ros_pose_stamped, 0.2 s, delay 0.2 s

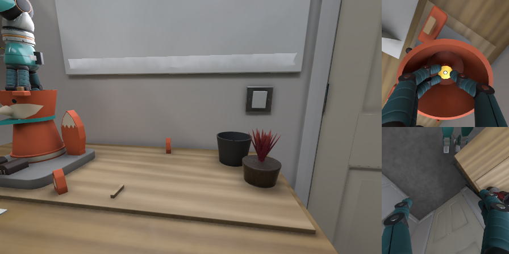R 418 -136 406, 0 0 -100, 0 100 0, 126, tips 0 -75 146, 12 74 147, -12 74 147. L 200 715 183, -2 1 -100, 44 90 0, 15, tips 0 17 144, 12 -15 146, -12 -15 145. Base. Head 46 13. Camera 173 66 228, 68 70 -22, 72 -70 0
right_pose: {position: {x: 0.4182, y: -0.1360, z: 0.4064}, orientation: {x: 0.001, y: 1.000, z: 0.000, w: 0.001}}
right_gripper: {position: 0.1261}
right_thumb: {thumb_x: 0.0000, thumb_y: -0.0749, thumb_z: 0.1456}
right_index: {index_x: 0.0115, index_y: 0.0736, index_z: 0.1467}
right_middle: {middle_x: -0.0115, middle_y: 0.0736, middle_z: 0.1467}
left_pose: {position: {x: 0.1997, y: 0.7154, z: 0.1825}, orientation: {x: -0.228, y: -0.974, z: -0.003, w: 0.009}}
left_gripper: {position: 0.0150}
left_thumb: {thumb_x: 0.0000, thumb_y: 0.0170, thumb_z: 0.1442}
left_index: {index_x: 0.0115, index_y: -0.0155, index_z: 0.1457}
left_middle: {middle_x: -0.0115, middle_y: -0.0147, middle_z: 0.1451}
base: {forward: 0.0000, left: 0.0000, turn_left: 0.000}
head: {pan: 0.800, tilt: 0.226}

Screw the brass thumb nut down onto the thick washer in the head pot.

right_pose: {position: {x: 0.4182, y: -0.1349, z: 0.4070}, orientation: {x: 0.001, y: 1.000, z: 0.000, w: 0.001}}
left_pose: {position: {x: 0.1999, y: 0.7155, z: 0.1741}, orientation: {x: -0.559, y: -0.829, z: 0.002, w: 0.007}}
left_gripper: {position: 0.0004}
left_thumb: {thumb_x: 0.0000, thumb_y: 0.0148, thumb_z: 0.1437}
left_index: {index_x: 0.0115, index_y: -0.0126, index_z: 0.1453}
left_middle: {middle_x: -0.0115, middle_y: -0.0138, middle_z: 0.1449}
base: {forward: 0.0001, left: 0.0000, turn_left: 0.000}
head: {pan: 0.798, tilt: 0.226}
